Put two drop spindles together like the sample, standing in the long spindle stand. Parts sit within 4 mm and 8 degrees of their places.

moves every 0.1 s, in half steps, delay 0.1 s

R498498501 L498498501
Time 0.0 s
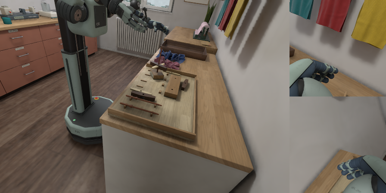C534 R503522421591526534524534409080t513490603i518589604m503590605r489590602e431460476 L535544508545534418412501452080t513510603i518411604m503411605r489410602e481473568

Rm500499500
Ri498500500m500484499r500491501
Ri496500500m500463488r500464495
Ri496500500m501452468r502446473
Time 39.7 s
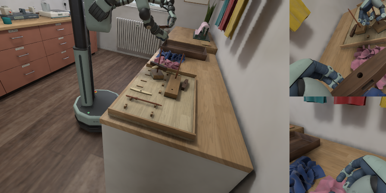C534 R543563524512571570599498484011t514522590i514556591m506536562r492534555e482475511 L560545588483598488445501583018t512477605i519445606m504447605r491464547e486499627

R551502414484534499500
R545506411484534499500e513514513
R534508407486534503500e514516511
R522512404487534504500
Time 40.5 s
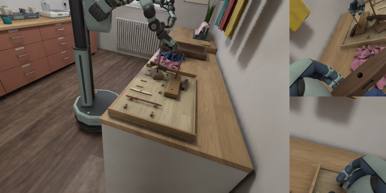C534 R555569479535586539577498436011t514522590i514557592m506536562r492534555e486480511 L560545588483598488445500583018t512477605i519445606m504447605r491464547e486499627

R482520406490534512500
R483522403490534512500e522526496
R484522405488534512500
R484520405488534512500
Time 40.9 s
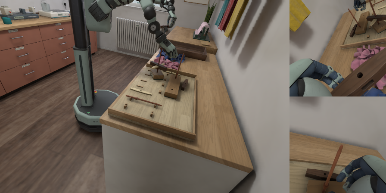C534 R552574460534591525561498421011t514522590i514557592m506536562r492534555e488483509 L560545588483598488445500583018t512477605i519445606m504447605r491464547e486499627

R482520406488534512500
R482520406488534512500
R483522408491534513500
R478524406491534513500
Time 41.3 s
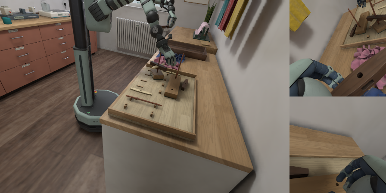C534 R547579436528596508536497407011t514522590i514557592m506536562r492534555e493491504 L560545588483598488445500583018t512477605i519445606m504447605r491464547e486499627

R469524410493534513500
R460526415495534513500
R451530419498534514500
R440534425499534516500
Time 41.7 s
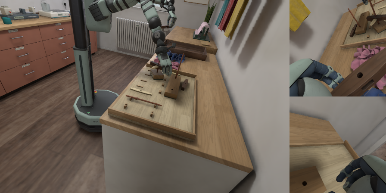C534 R539586417519598499512496401011t514522590i514557592m506536562r492534555e496499494 L560545587483598488445500583018t512477605i519445606m504447605r491464547e486499627

R433534428503532514500e505546457
R428534431504532513500e500546451
R425536434505532515500
R427536438504532513500
